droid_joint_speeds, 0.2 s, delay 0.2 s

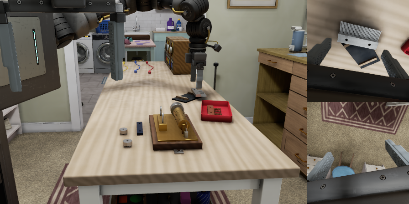R joints 146 28 -134 101 -70 45 -164, 501 -291 240, 0 0 -100, 71 71 0, 110. L joints 123 49 -135 86 -74 23 -37, 537 482 62, -1 0 -100, 36 -93 0, 106. Torso joints 634. Camera 700 -572 307, -29 91 -30, 95 31 0

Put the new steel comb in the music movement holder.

[0.00, -0.01, 0.00, -0.01, 0.00, 0.00, 0.00, 0.00, -0.12, 0.01, 0.01, -0.02, 0.09, -0.06, 0.01, 0.00, 0.000]
